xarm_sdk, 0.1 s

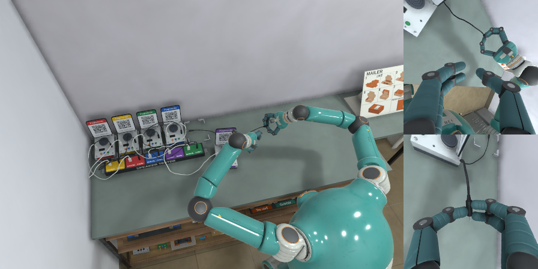R 603 -148 180, 52 29 -80, 85 -22 48, 5, tips 0 -13 129, 12 9 131, -12 9 131. L 493 25 296, 18 -67 -72, 12 -71 69, 18, tips 0 18 145, 12 -17 147, -12 -17 147. Base. Camera -33 630 1388, 51 -30 -80, -52 -85 -1
right.set_servo_cartesian([602.8, -148.0, 180.1, 149.3, -21.2, 87.9])
right.set_gripper_position(32)
right.move_thumb(0.0, -13.3, 128.7)
right.move_index(11.5, 8.6, 130.6)
right.move_middle(-11.5, 8.5, 131.1)
left.set_servo_cartesian([493.0, 24.9, 296.4, 136.4, -2.7, 12.4])
left.set_gripper_position(125)
left.move_thumb(0.0, 18.3, 145.4)
left.move_index(11.5, -17.3, 147.0)
left.move_middle(-11.5, -17.2, 146.7)
base.move(0.0, 0.0, 0.0)

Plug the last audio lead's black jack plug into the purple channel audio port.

right.set_servo_cartesian([603.6, -133.7, 181.1, 149.3, -21.2, 90.4])
right.set_gripper_position(0)
right.move_thumb(0.0, -7.3, 124.8)
right.move_index(11.5, 5.4, 128.7)
right.move_middle(-11.5, 3.7, 128.9)
left.set_servo_cartesian([492.3, 24.9, 297.1, 136.4, -2.7, 12.4])
left.move_thumb(0.0, 18.5, 145.0)
left.move_index(11.5, -17.2, 147.0)
left.move_middle(-11.5, -16.9, 147.2)
base.move(3.6, 8.9, -2.1)
